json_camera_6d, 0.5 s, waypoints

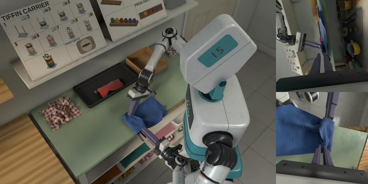R -41 123 1413, -32 81 49, -69 16 -71, 10. L 36 214 1344, -65 -57 51, -4 69 73, 13. Base. Camera 1942, 0 -67 -74
{"right": {"position": [-0.041, 0.123, 1.413], "rotation": [0.654, 0.560, -0.508, -0.686, 0.157, -0.710], "gripper": 0.010}, "left": {"position": [0.036, 0.214, 1.344], "rotation": [0.760, -0.452, 0.467, -0.037, 0.687, 0.726], "gripper": 0.013}, "base": [0.000, 0.000, 0.000]}

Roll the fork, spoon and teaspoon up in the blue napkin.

{"right": {"position": [-0.041, 0.123, 1.413], "rotation": [0.654, 0.560, -0.509, -0.686, 0.157, -0.710], "gripper": 0.006}, "left": {"position": [0.047, 0.223, 1.330], "rotation": [0.760, -0.453, 0.467, -0.037, 0.686, 0.727], "gripper": 0.017}, "base": [0.000, 0.000, 0.000]}
